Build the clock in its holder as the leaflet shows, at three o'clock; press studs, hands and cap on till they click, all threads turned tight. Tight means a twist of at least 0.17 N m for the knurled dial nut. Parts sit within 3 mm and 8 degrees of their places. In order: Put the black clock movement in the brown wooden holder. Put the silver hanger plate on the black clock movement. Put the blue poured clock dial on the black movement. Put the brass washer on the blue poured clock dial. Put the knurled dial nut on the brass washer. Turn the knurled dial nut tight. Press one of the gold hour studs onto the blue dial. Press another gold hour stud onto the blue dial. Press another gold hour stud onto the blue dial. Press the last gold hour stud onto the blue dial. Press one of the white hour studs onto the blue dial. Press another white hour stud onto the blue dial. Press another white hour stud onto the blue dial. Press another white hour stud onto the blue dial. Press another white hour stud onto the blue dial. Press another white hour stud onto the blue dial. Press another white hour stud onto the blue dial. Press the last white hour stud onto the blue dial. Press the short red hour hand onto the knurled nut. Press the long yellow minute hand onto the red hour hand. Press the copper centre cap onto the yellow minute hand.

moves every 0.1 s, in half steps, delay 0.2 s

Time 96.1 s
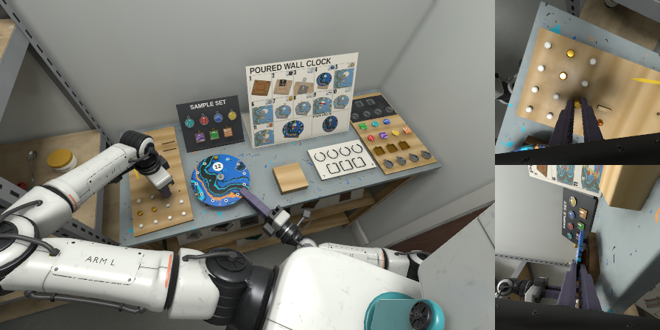C559 R504676333428500569500600500006e625661270 L441680332500600500428500569015e423585263

L561452516
L589464522
L602482526
L585496523
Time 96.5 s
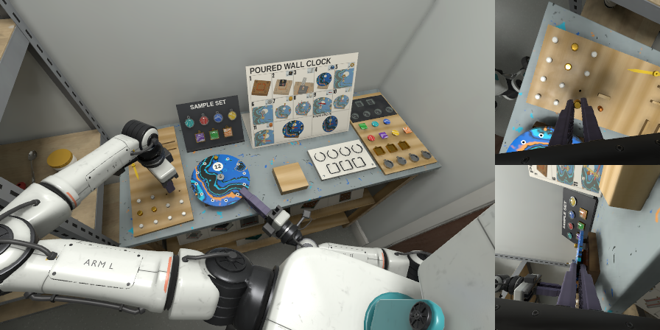C559 R504676333428500569500600500006e625661270 L450671334499600501428499569015e423587267

L559502514
L530502507
hold
hold
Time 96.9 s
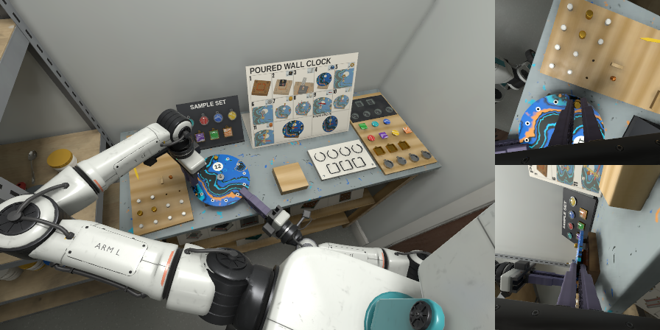C559 R504676333428500569500600500006e625661270 L466670338500600500428500569015e423594277

hold
L500508500
L500516500
L501518499
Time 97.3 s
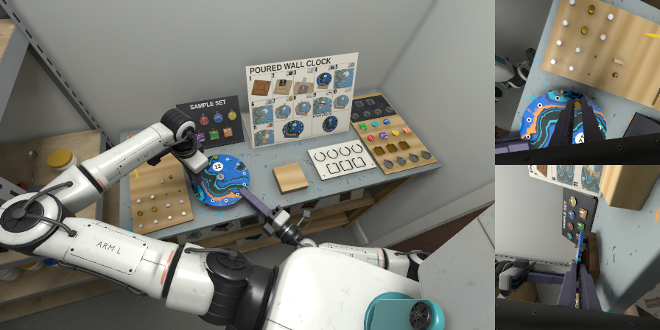C559 R504676333428500569500600500006e625661270 L466670338500600500428500569015e423594277

L503516500
hold
L500502500
hold
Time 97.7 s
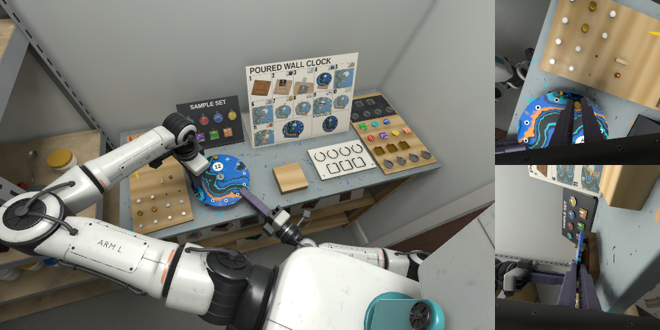C559 R504676333428500569500600500006e625661270 L467674338500600500428499569015e423595278

hold
L500506500
L500512500
L500516500
L500520500
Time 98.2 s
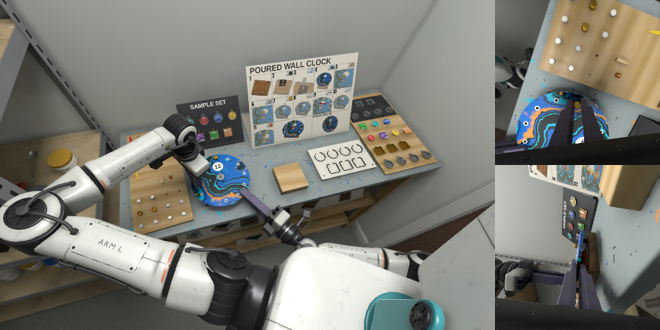C559 R504676333428500569500600500006e625661270 L467674338500600501428499569015e423595278

hold
L500518500
hold
hold
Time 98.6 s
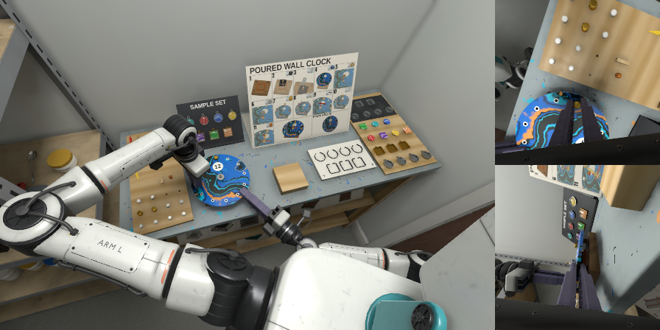C559 R504676333428500569500600500006e624661270 L467675338500600501428499569015e423595278

L500508500
L500502500497500500512
L500500500
L500500500500500500500
hold
